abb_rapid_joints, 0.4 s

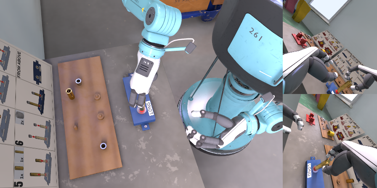R joints 64 42 -51 126 44 -88 45, 506 -140 114, 5 1 -100, 94 33 5, 29, tips 15 25 124, 24 69 125, 6 68 125. L joints 1 14 -32 128 -15 -24 109, 459 9 123, 43 -90 0, -90 -43 0, 31, tips 15 -23 124, 21 -70 125, 4 -70 125. Torso joints 227. Base. Camera 722 67 720, -32 -32 -89, -74 68 3
T_ROB_R: MoveAbsJ [64.5,41.8,-50.9,125.7,43.7,-87.8,45.1], vmax, fine, tool0;
T_ROB_R: g_MoveTo 28.6;
T_ROB_R: Set_thumb [15.2,24.8,124.4];
T_ROB_R: Set_index [23.7,68.6,125.4];
T_ROB_R: Set_middle [6.5,68.3,124.9];
T_ROB_L: MoveAbsJ [1.3,13.5,-31.6,128.4,-14.5,-23.9,109.2], vmax, fine, tool0;
T_ROB_L: g_MoveTo 31.4;
T_ROB_L: Set_thumb [15.1,-23.4,124.3];
T_ROB_L: Set_index [21.1,-69.7,125.1];
T_ROB_L: Set_middle [4.1,-69.9,125.2];
Set_torso [227.2];
Set_base [0.0,0.0,0.0];

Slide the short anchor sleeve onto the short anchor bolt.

T_ROB_R: MoveAbsJ [68.6,43.9,-46.3,121.2,51.0,-88.7,40.2], vmax, fine, tool0;
T_ROB_R: g_MoveTo 29.3;
T_ROB_R: Set_thumb [15.4,24.5,124.4];
T_ROB_R: Set_index [23.7,69.0,125.4];
T_ROB_R: Set_middle [6.5,68.4,124.9];
T_ROB_L: g_MoveTo 31.5;
T_ROB_L: Set_thumb [15.3,-24.2,124.3];
T_ROB_L: Set_index [21.1,-69.3,125.6];
T_ROB_L: Set_middle [4.2,-69.6,125.4];
Set_base [0.0,-0.1,0.0];
